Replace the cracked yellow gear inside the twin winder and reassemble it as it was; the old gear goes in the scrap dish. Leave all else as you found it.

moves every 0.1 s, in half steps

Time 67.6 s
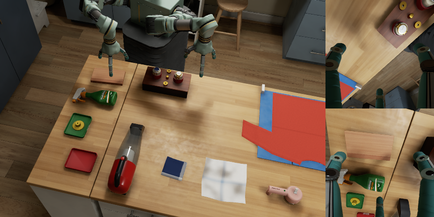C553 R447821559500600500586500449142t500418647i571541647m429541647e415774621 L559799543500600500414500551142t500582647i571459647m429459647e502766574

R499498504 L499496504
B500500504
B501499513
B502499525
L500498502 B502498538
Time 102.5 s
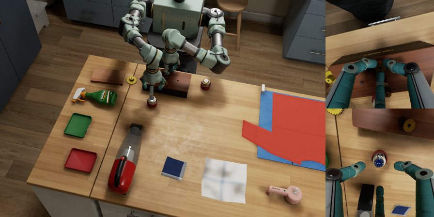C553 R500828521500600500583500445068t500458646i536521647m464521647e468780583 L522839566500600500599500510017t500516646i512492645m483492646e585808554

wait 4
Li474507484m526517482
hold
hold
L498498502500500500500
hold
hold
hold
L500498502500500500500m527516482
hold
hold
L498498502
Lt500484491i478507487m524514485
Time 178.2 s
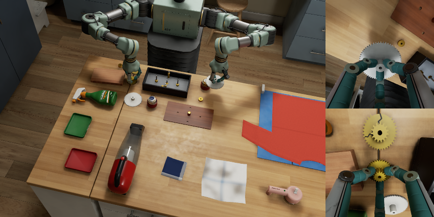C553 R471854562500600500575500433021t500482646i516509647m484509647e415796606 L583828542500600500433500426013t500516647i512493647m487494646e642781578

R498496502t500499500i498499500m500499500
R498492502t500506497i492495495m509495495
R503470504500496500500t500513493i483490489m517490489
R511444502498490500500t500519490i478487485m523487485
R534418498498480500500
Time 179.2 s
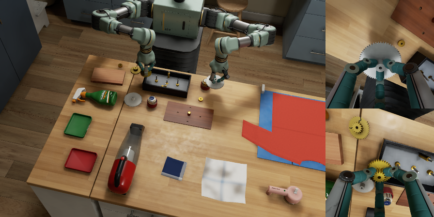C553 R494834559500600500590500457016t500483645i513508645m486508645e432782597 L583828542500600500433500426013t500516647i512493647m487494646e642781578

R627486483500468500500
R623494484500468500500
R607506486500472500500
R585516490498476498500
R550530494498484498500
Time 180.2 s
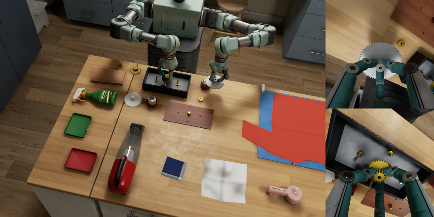C553 R520839554500600500598500480016t500483645i513508645m486508645e456783585 L583828542500600500433500426013t500516647i512493647m487494646e642781578

hold
R497500505
R497502507498502500500
R497504507496504503500
R499506504496504503500
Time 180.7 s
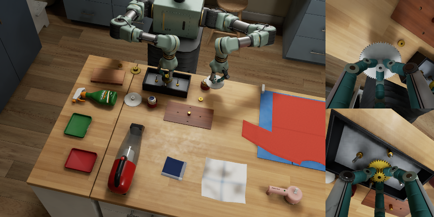C553 R520840555499600499598500479016t500483645i513508645m486508645e456784585 L583828542500600500433500426013t500516647i512493647m487494646e642781578

R501508504
R501508504
R499508504
R496508503 Lt501482490m512512492
R496510503
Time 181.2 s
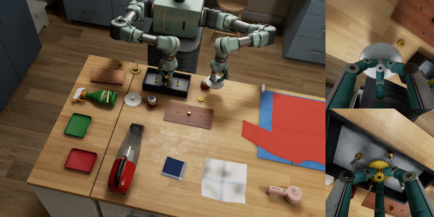C553 R520842555498600498597501478016t500483645i513508645m486508645e456785584 L583828542500600500433500426013t500515647i512493647m487494646e642781578

R498510502
R499510504i481486487
R499510504
R499510504
R499510504
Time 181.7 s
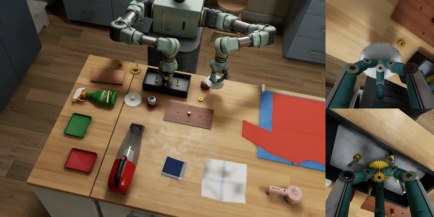C553 R520845555498600498597501478016t500483645i514507645m486508645e456787584 L583828542500600500433500426013t500515647i512493647m487494646e642781578

R499510504
R499510504
R499510504
R499510504
hold
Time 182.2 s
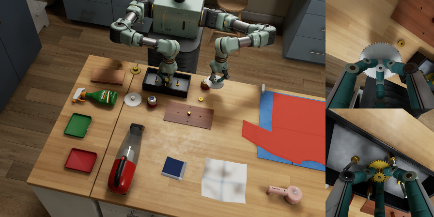C553 R520848555498600498597501478016t500483645i513507645m486508645e456789583 L583828542500600500433500426013t500515647i512493647m487494646e642781578

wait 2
Rt500513493i485490491m517491490
Rt500505498i495496497m506497497 L498496502500498500500
Rt500499500i501500500m499500500
R499496504t500498500i502501500m498501500
R498494502t500497500i503501500m498501500
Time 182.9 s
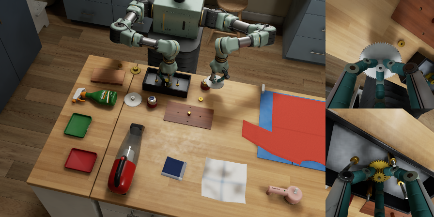C553 R520848555498600498597501478021t500481646i515509645m483509646e456789583 L583828542500600500434500425013t500515647i512493647m487494646e642781578

R498486502t500496500i503502500m498502500
R498466502t500495500i505503500m496503500
R498446502t500496501i505503501 L494498503
R496436501 L475498508
R487442496 L449498512500502500500
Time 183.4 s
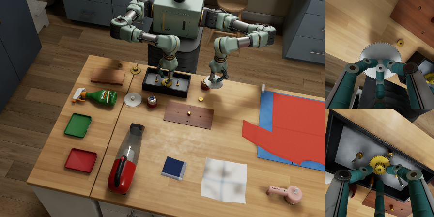C553 R520839555498600498598501478033t500475647i521512646m479512646e456784585 L581829542500600500434500425013t500515647i512493647m487494646e641781578

R463456482 L420496519t501482490m514511491
R436472466 L400496521
R411486452 L387496525
R398494446502498498500 L383498526
R391498443 L383500526
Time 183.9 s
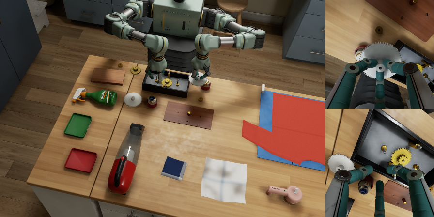C553 R503835545499600499598500478033t500475647i521512646m479512646e449780588 L557829547500600500433500426013t500515646i512493647m487493646e626779569

R393502441 L387502525
R393510441 L392510524
R395518442 L402518522e411518466
R402534447500500500500 L428528518
R415546453 L453530512
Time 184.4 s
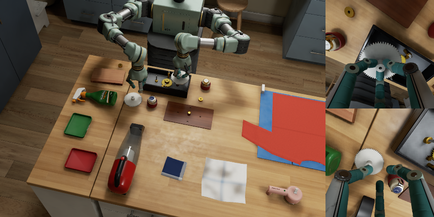C553 R480840532500600500598500479033t500475647i521512646m479512646e441783591 L536833551500600500433500426013t500515646i512493647m487493646e606781561

R442552469 L481522507
R469544483500498500500
R489528496 L501500504
hold
R501502504
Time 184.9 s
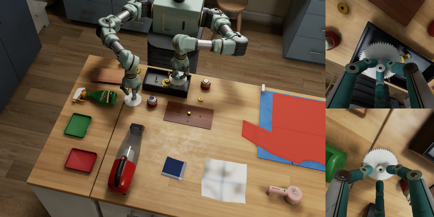C553 R474847529500600500598500480033t500475647i521512646m479512646e438789590 L534835551500600500433500426013t500515646i512493647m487493646e604783560

hold
hold
Rt500502500i498499500m502499500
R500496502t500505498i494497498m505497498 L502500502498496498500
Rt500502500i499499500m501499500 L502504502497494496500
Rt500506498i493496497m507496497 L503506504
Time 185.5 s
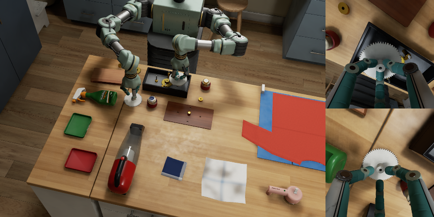C553 R474847529500600500598500480026t500479646i518510645m482510645e438789590 L535836551501600499435500424013t500515646i512493647m487493646e604783560

Rt500499501i502501501m499501501 L503508504
Rt500498501 L500510502
L500510502
R502502502m498501501 L500510502
R502508502 L500510502
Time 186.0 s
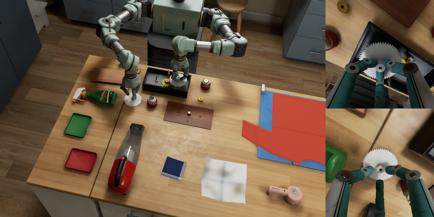C553 R474847529500600500598500480029t500478647i519511646m481511646e438789590 L535838551501600499435500424013t500515646i512493647m487493646e603784559

R502510502 L500510502
R503510504 L500510502
R503510504 L500510502
R503510504 L500510502
R500510502 L500510502
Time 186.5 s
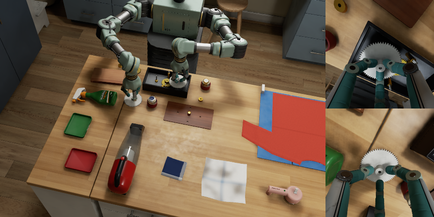C553 R474850529500600500598500480029t500478647i520511646m481511646e438791590 L535841551501600499435500424013t500515646i512493647m487493646e604786559

R500510502 L500510502
R500510502 L500510502
R500510502 L500510502
R500510502 L500510502
R500510502 L500510502
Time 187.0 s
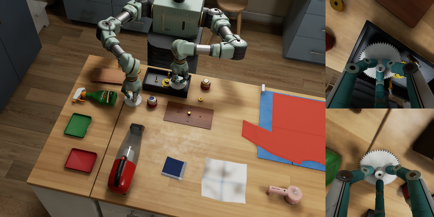C553 R474853528500600500598500480029t500478647i520511646m481511646e438793590 L535844551501600499435500424013t500515646i512493647m487493646e604788558

L500510502
R501502504 L500508502
L500504502
hold
hold
Rt500504500i497498500m503498500 L500498502t500487493i487511491m510509493
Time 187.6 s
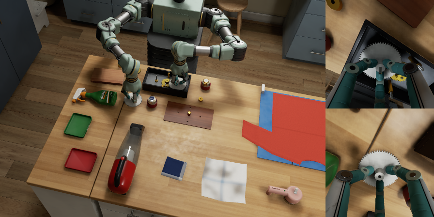C553 R474854529500600500598500480029t500478647i520511646m481511646e438793590 L535846551501600499435500424013t500515646i512493647m487493646e604790558

Rt500505500i496498500m504498500 L500498502500498500500t500495498i495504497m504503498
Rt500505500i496498500m504498500 Lt500501500i501500500m499500500
Rt500505500i496498500m504498500 Lt500502500i502499500m498499500
Rt500505500i496498500m504498500 L500494502t500503500i503499500m497499500
Rt500505500i496498500m504497500 L500488502t500504500i503498500m497498500
